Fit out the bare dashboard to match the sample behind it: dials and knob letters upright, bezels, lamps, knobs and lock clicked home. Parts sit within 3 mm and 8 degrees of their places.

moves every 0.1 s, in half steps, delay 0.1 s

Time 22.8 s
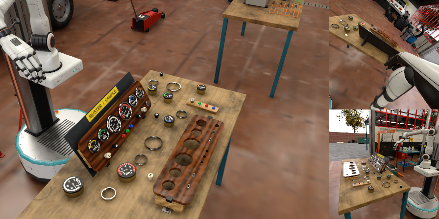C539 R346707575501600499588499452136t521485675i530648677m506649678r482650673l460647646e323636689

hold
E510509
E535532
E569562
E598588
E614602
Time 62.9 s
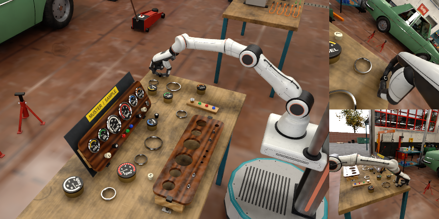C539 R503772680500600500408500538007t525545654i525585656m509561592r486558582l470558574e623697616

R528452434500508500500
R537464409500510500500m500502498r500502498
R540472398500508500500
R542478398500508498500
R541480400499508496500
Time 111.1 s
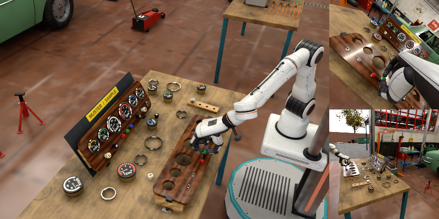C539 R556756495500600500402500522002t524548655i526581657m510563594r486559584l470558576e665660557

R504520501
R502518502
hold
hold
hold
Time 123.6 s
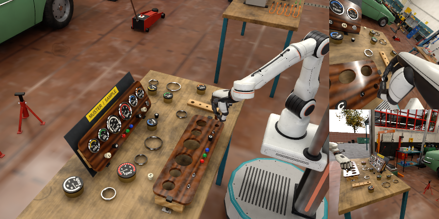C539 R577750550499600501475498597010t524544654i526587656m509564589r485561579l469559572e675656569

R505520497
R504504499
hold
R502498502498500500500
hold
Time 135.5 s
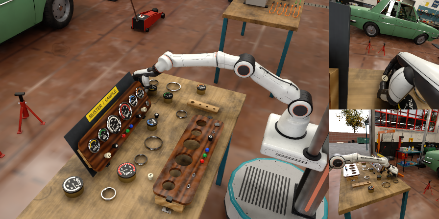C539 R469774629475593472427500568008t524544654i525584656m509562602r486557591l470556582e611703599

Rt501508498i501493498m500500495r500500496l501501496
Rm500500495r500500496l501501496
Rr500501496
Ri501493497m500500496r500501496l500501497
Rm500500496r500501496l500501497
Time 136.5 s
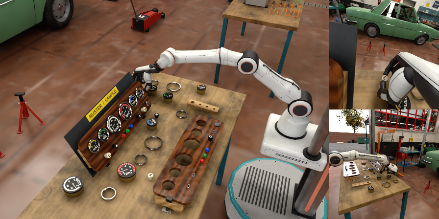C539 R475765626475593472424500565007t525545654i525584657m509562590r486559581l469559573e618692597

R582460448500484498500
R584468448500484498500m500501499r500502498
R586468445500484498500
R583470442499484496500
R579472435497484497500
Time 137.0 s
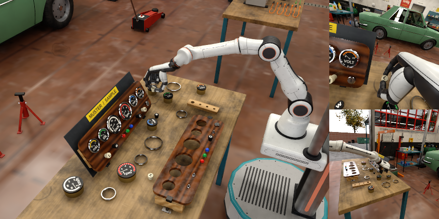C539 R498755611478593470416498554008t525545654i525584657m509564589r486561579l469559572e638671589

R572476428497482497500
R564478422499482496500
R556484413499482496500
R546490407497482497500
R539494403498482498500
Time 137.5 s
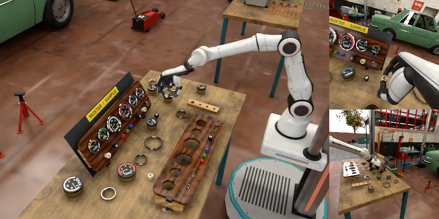C539 R515751588484593467409499541008t525545654i525584657m509564589r486561579l469559572e654662582

R532496400498484498500
R528496399500484498500
R526498400500484498500
R528498399498484498500
R529498401498484498500
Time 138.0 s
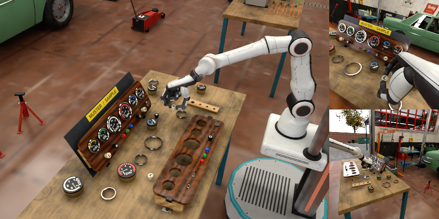C539 R523750560489593465404499528008t525545654i525584657m509564589r486561579l469559572e661659576

R526496400498484498500
R526498400498484498500
R526500400498484498500
R527498402498484500500
R527496402498486500500
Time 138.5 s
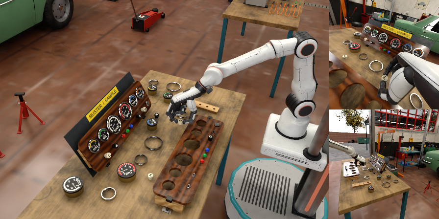C539 R530751532495593464401500513008t525545654i525584657m509564589r486561579l469559572e664659572

R528496399498486500500
R528498399498484500500
R527498402498484498500
R527496402498484498500
R527498402498484500500t500507498i502492496l500501500
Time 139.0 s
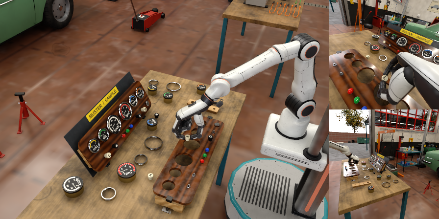C539 R538750504500593463400500499008t525545654i525584657m509564589r486561579l469559572e663659567

R523498413498488500500
R519496432498490500500
R513498458498494500500
hold
R502498498
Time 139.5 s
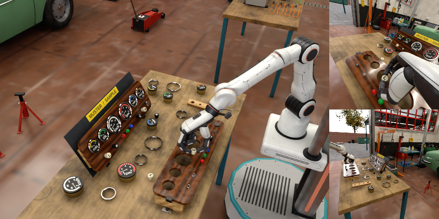C539 R543751488503593464400500491008t524545655i526584657m509564589r486561579l468560572e661660563

hold
hold
B499503500
B497513500
B494528499
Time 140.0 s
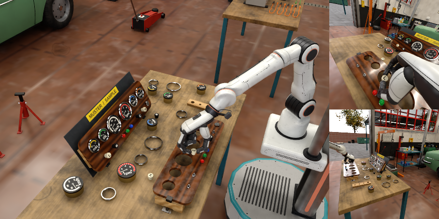C539 R542750487503593463400500491008t524545655i526584657m509564589r486561579l468560572e661660561

R502500498500498500500 B491541499
B489550499
R502498500 B488553499
B488552500
B490546500
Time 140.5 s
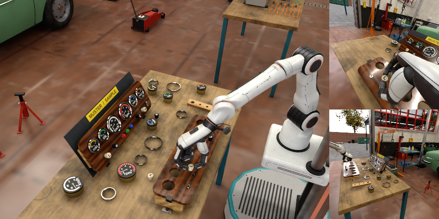C539 R537751460503593463400500491008t524545655i526584657m509564589r486561579l468560572e656660534

B492535499
B495521499
hold
hold
hold
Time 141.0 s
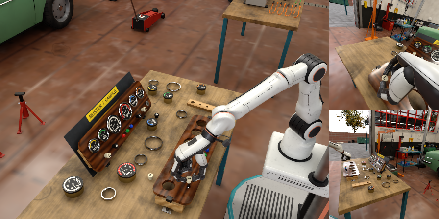C539 R535750450503593463400500491008t524545655i526584657m509564589r486561579l468560572e654660524

hold
R503508493
R506514490
R505518495
R502518500
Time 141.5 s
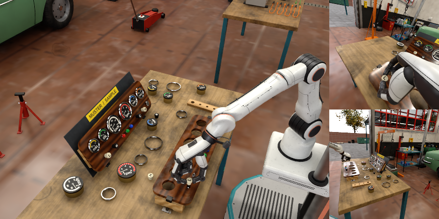C539 R536753448503593463400500491008t524545655i526584657m509564589r486561579l468560572e653660524

hold
R503502503
hold
hold
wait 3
R501504506500502500500
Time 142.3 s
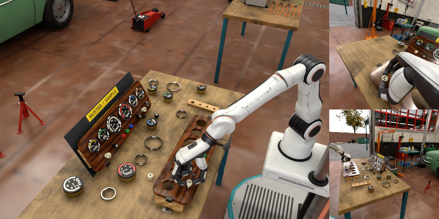C539 R536755449503593463400500491008t524545655i526584657m509564589r486561579l468560572e653661523

R501512512500504500500
R500516510
R501514504
R502510501
hold
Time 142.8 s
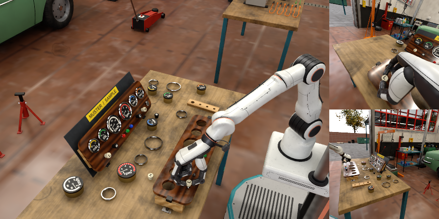C539 R536757450502593462400499493008t525545654i526584656m509564589r486561579l468560572e653661523

hold
R502496501
R500488502
R500488500
hold
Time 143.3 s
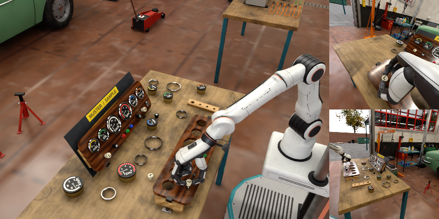C539 R535756450503593463400500493008t524544655i526584656m509564589r486561579l468560572e653661524

hold
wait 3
Rt502508497i501493497
hold
hold
hold
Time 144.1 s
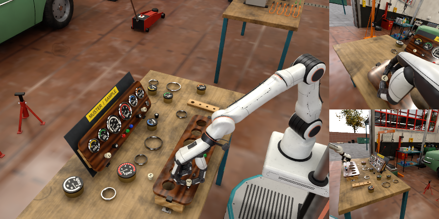C539 R535756450503593463400500493008t525545655i526584656m509564589r486561579l468560572e653661524

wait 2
R502504501
R502510501
R502512501
R500510502
R503510503
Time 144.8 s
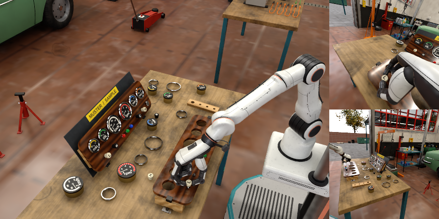C539 R535757450502593463400499493008t526545654i526584656m509564589r486561579l468560572e653661523

R503510503
Rt499507498
hold
hold
R505496503
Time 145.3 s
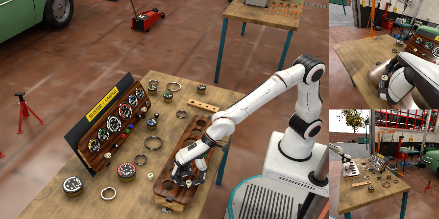C539 R535758450502593463400499493008t526545653i526584656m509564589r486561579l468560572e653661523

R507488503
R507488503
hold
hold
hold
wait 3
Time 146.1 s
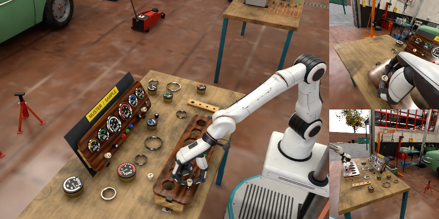C539 R536756450503593463400500493008t525545654i526584657m509564589r486561579l468560572e654660524

R500502500500498500500
R500508498
R500512500500498500500
R502512501
R502508501
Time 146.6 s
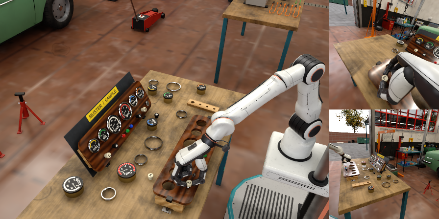C539 R536759450503593463400500491008t525545654i526584657m509564589r486561579l468560572e652661523

hold
hold
R502506500t501512496i502488494m500500501r500500501l501499501
R502514500t502519492i503482490
R502520500t502520492i503481490
R502524501
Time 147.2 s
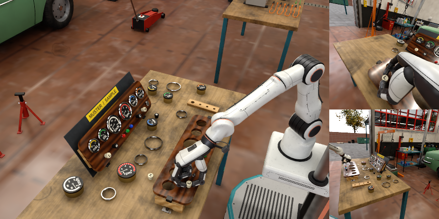C539 R536760450503593463400499491007t525545653i526583655m509564590r486561580l469559573e652661523

R504522501m500500499r499500499
Rt502520493
Rl500501499
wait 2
R502512500t501517494i503484493
R502504500t501515495i503486494
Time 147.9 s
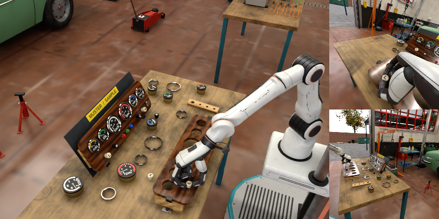C539 R536760450502593463400499491007t525546652i526583655m509564589r485561579l468560572e652661523

R502496500t501514496i502487495
R502490500t501513496
Ri502488495
R500494500
Rt502512495
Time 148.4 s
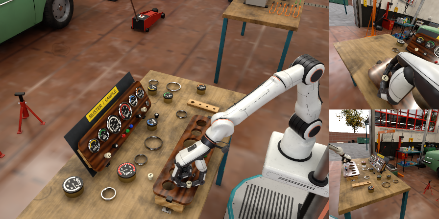C539 R536759450503593463400500491007t524545654i526584656m509564589r485561579l468560572e652661523

hold
Rt502512496i501489495
hold
Rt501509497i501491496
Rt501503499i501497499
Rt500499500i501500500
Ri500501500
Rt500499499i500502499
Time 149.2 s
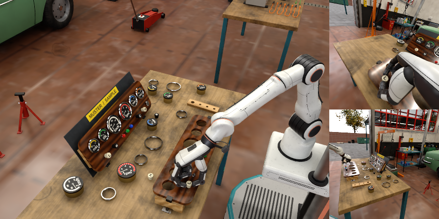C539 R536759450503593463400500491010t523543655i526585657m509564589r485561579l468560572e652661523

R502496500t501498499i500502499
Rt501495500i500507500m500499503r500499502l500499502
Ri499507500m500499508l502496504
Rt500498500m500497511r500497509l502495506
Rt500501500i499502500m500498510r500498506l501499505
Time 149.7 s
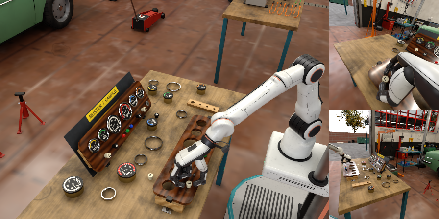C539 R536759450503593463400500491018t524538654i525593656m509562597r486559583l469556576e652661523

Rt500502500m500500508l501500504
Rr500500503l501500502
Rm500501503l501500502
Rr500500503l500500502
Rr500500503l500500502
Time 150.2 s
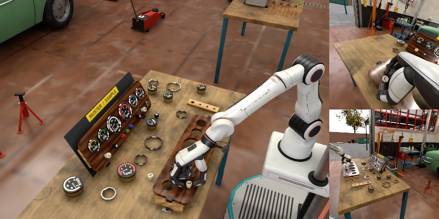C539 R536759450503593463400500491016t524540654i525593656m509562605r486558590l469556581e652661523

R502494501t500498500i500502500r500500503l500500502
R502476501r500500503l501500503
R499458502r500499502
R484458510504492501500
R469472518509484502500
R462486521514478505500
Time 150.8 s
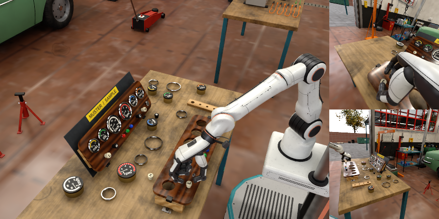C539 R533752451504594465401499487019t524538654i525595656m509562605r486557594l470556584e651661524

R458494524518472506500
R456498525518472506500
R451502528518472506500
R448508531518472506500
R444512534516472507500
